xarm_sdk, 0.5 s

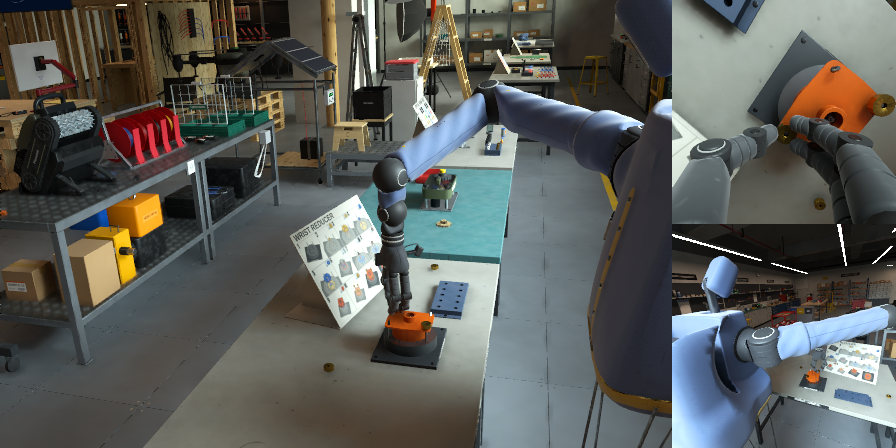R 639 -328 102, 0 0 -100, -56 83 0, 13, tips 0 -19 176, 15 16 178, -15 18 178. Base. Camera 282 1134 871, 31 -89 -33, -95 -31 -5
arm.set_servo_cartesian([638.6, -327.8, 102.0, -180.0, -0.3, -146.0])
arm.set_gripper_position(75)
arm.move_thumb(0.0, -19.0, 176.5)
arm.move_index(15.2, 16.0, 177.9)
arm.move_middle(-15.2, 17.8, 178.0)
base.move(0.0, 0.0, 0.0)

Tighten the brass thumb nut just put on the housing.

arm.set_servo_cartesian([637.5, -326.8, 102.6, -179.8, -0.2, -197.9])
arm.set_gripper_position(0)
arm.move_thumb(0.0, -10.1, 172.0)
arm.move_index(15.2, 7.8, 174.9)
arm.move_middle(-15.2, 10.8, 175.7)
